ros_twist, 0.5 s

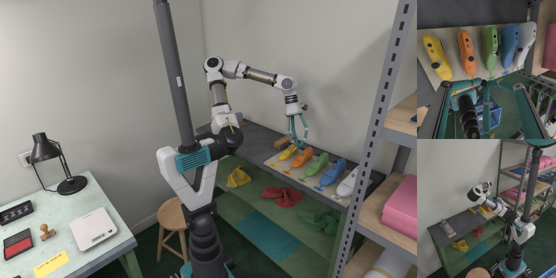R -6 -554 134, -42 12 -90, -76 49 42, 7, tips 0 -19 200, 5 3 199, -5 3 198. Base. Camera -764 304 813, 78 -39 -49, -49 -87 -9

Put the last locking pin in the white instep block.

twist: {linear: {x: -0.221, y: -0.077, z: -0.013}, angular: {x: -0.79, y: 0.46, z: -0.51}}
gripper: {position: 0.000}
thumb: {thumb_x: 0.000, thumb_y: 0.000, thumb_z: 0.000}
index: {index_x: 0.000, index_y: 0.000, index_z: 0.000}
middle: {middle_x: 0.000, middle_y: 0.000, middle_z: 0.000}
cmd_vel: {linear: {x: 0.000, y: 0.000}, angular: {z: 0.000}}
